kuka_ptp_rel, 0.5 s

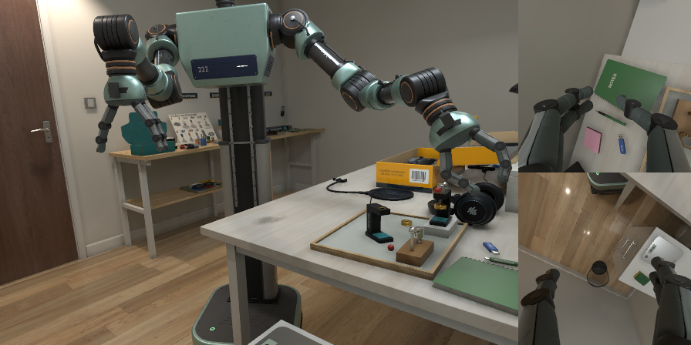R joints 48 -18 65 -13 -114 -82, 615 -85 1037, 0 0 -100, 0 100 0, 126, tips 0 -75 146, 12 74 147, -12 74 147. L joints 22 40 67 21 -55 58, 620 627 946, 54 37 -76, -21 -82 -54, 32, tips 0 25 145, 12 -24 147, -12 -24 147. Torso joints 801. Base. Camera 1317 338 1108, -96 -19 -19, -18 98 -6

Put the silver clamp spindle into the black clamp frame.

R: PTP_REL {A1 -0.02, A2 -0.02, A3 0.05, A4 -0.03, A5 -0.02, A6 -0.01}
L: PTP_REL {A1 4.79, A2 -2.85, A3 -5.43, A4 6.23, A5 -24.31, A6 18.14}
L: GRIP(32.0)
